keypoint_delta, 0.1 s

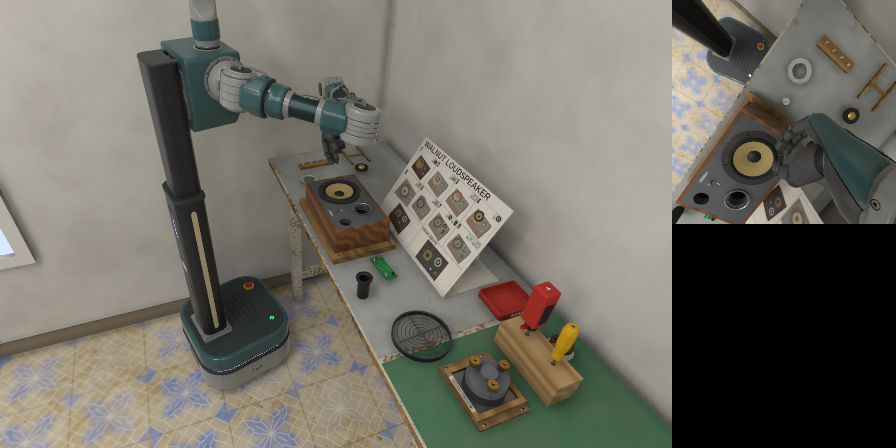R 21 720 1264, 28 62 -73, -21 78 59, 16, tips 15 32 124, 24 63 126, 6 62 125, -10 40 66, -21 39 60. Base. Camera 898, 2 62 79, 100 -3 0

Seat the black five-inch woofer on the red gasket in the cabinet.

R502477490501495497499502502t500500500i500500500m500500500r500500500l500500500 B500500500
